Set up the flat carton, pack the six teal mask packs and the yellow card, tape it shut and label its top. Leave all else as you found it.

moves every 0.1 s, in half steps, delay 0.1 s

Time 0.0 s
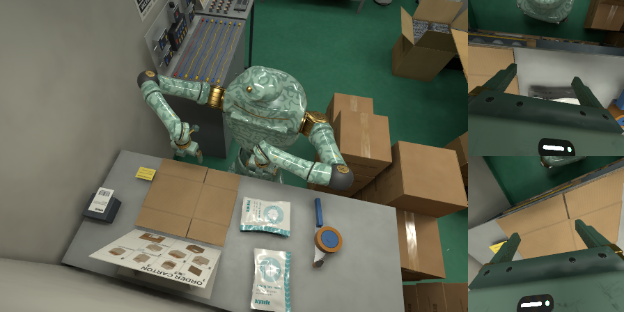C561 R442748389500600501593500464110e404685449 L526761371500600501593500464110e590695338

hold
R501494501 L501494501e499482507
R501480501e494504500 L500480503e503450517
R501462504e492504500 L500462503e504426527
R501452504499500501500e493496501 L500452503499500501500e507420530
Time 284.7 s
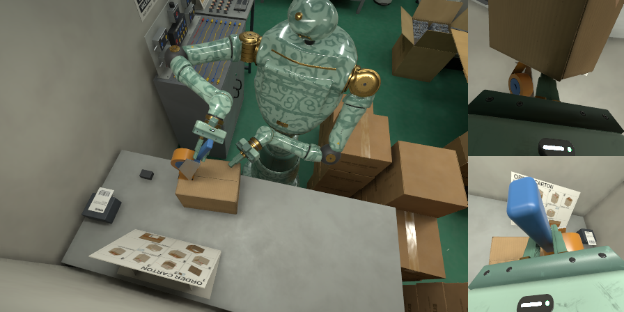C561 R465690355461550423413452513022e440658451 L491737372424517438563500422000e601730381

R567514488501500507500 L503518497e499500501
R571514489500500506500 L500522500
R574514489501500507500 L501526499
R579516487501500507500
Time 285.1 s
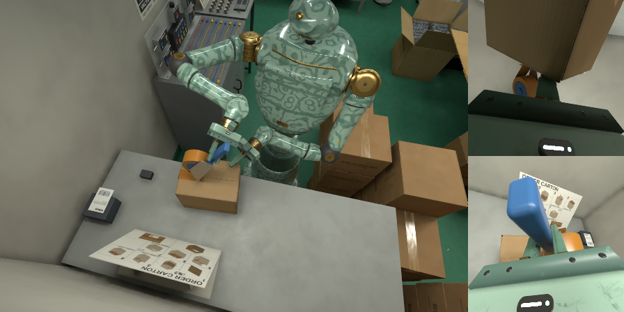C561 R478692353457547423418444512022e446658439 L491737372424514436564500423000e600730382

R582516484501500507500
R585516484501498507500
R584516485501498507500e570498431 L500526500
R582516487501500507500e574496436
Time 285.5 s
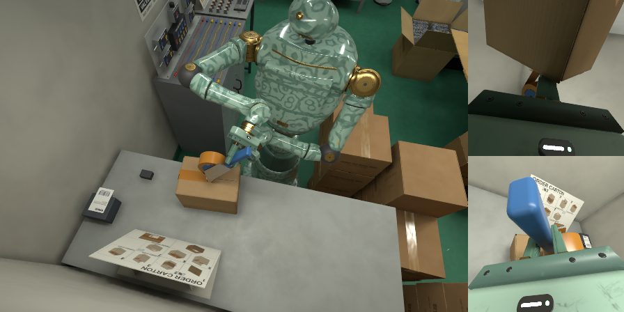C561 R495694350453544424424436511022e457657424 L491737372424513436564500424000e600730382

R582516487501500507500
R582514487501500504500
R578516488501500504500
R574514486500498503500
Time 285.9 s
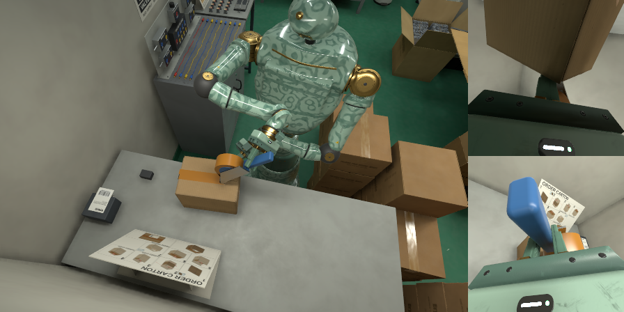C561 R512696348448541425430430510022e474656411 L491737372424513436564500423000e600730382

R567514488500498503500
R558512491500500503500
R548512492501500501500
R535510493500500500500
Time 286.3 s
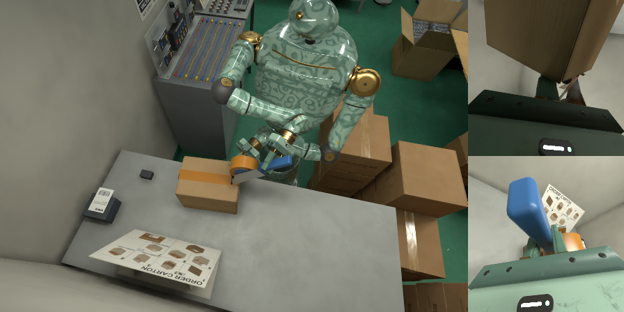C561 R526698346446538425435425509022e489656404 L491737372424513436564500423000e600730382

R526510495500500500500
R518510496500498500500
R513510496501500504500
R510508496501500507500
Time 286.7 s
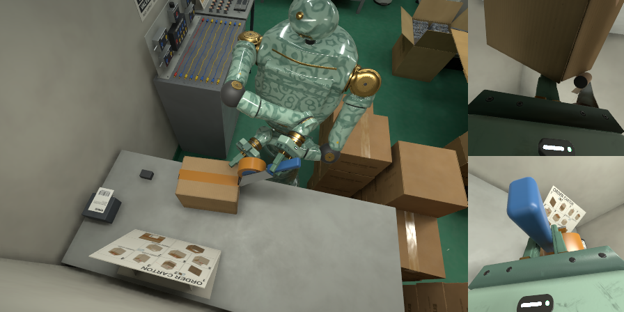C561 R533701345446537425436424509022e496658402 L491737372424513436564500423000e600730382

R507508496500500508500
R504508499501498510500
R501508499
R499510499501500504500
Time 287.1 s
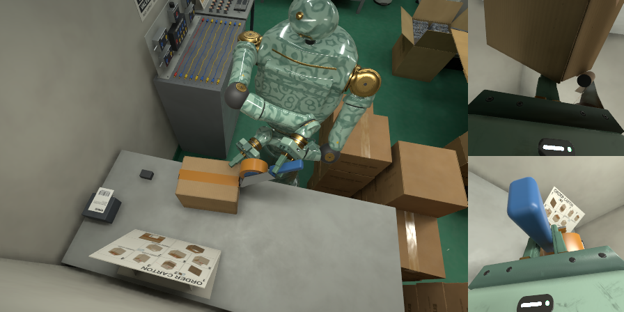C561 R535703345444535425439421509022e499659401 L491737372424513436564500423000e600730382

R496512499
hold
hold
hold
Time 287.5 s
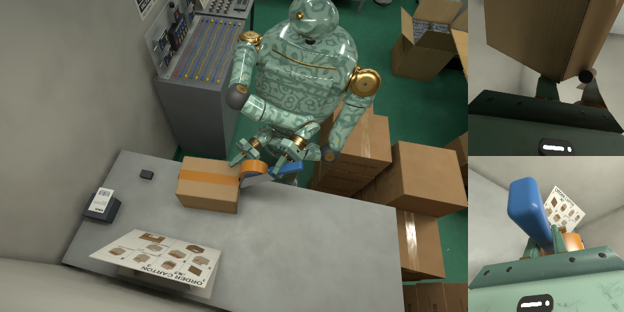C561 R535705345444535425439421508022e500660401 L491737372424513436564500423000e600730382

R490496499
R486496500 L501524499
R486508500
R489526500 L500524500
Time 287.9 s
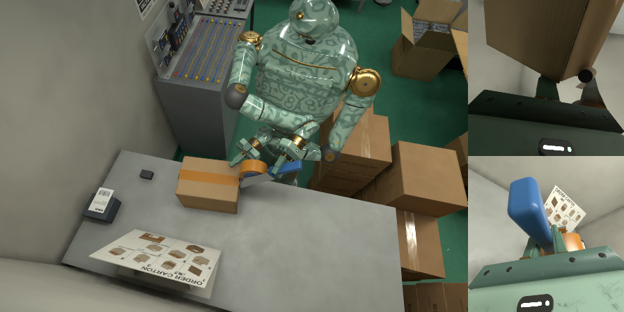C561 R534705345445536425438422508022e498660401 L491737372424513436564500423000e600730382

R490540499
R492546497
R492548497
R492542500
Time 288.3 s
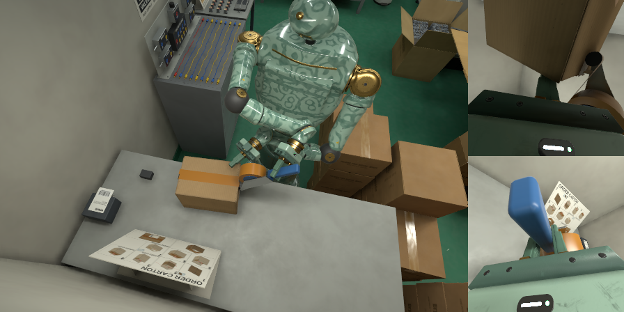C561 R534713345445536425438422508022e499664401 L491737372424513436564500423000e600730382

R487526501501502504500
R483508500500502500500
R477492500499500496500
R475482500499500493500
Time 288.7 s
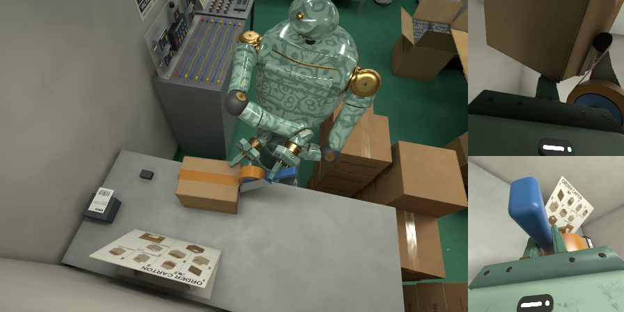C561 R533718345446538425435425509022e498668401 L491737372424513436564500423000e600730382

R475480500499500493500
R476480501499502493500
R476480501499502493500
R476480501499500493500
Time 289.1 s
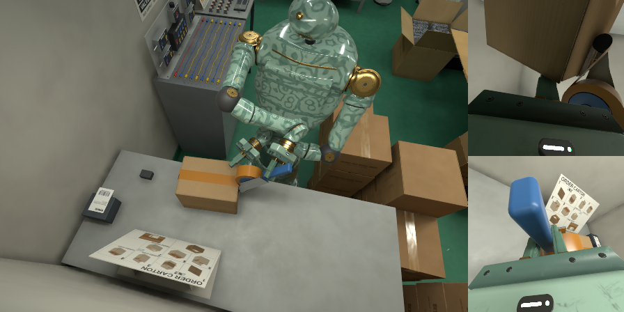C561 R529714346450542424427432510022e491665403 L491737372424513436564500423000e600730382

R476482501499500493500
R475482500499502493500
R475484500499502493500
R477484500499502493500
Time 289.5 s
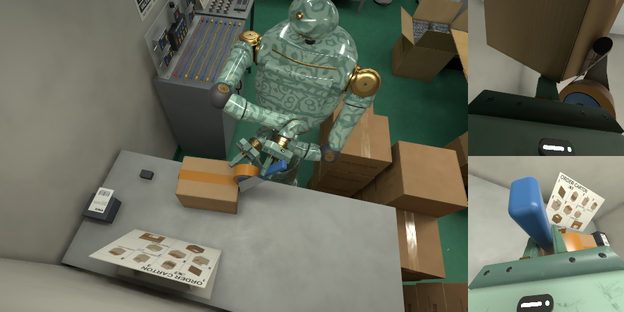C561 R525710346455546423421440511022e484663405 L491737372424513436564500423000e600730382

R499484499500502497500
R526480495
R550464491
R554450492
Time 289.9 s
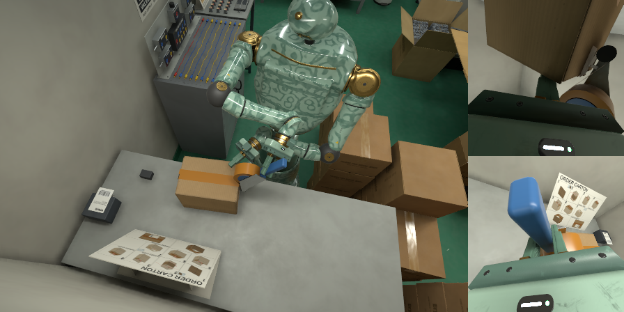C561 R527707346455547424419442512022e484661406 L491737372424513436564500423000e600730382

R534460495
hold
hold
hold
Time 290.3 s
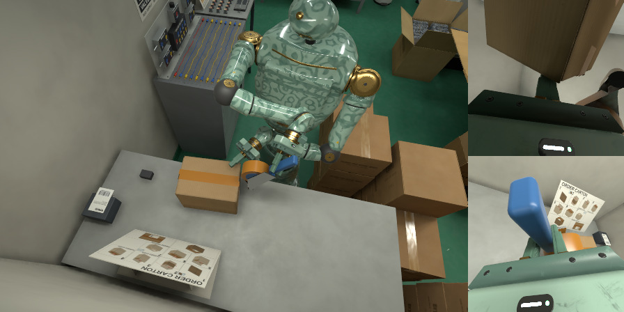C561 R533701345456547424419442512022e490657404 L491737372424513436564500423000e600730382

hold
hold
R494502500492516486500
R492506500483532469500 L500522500
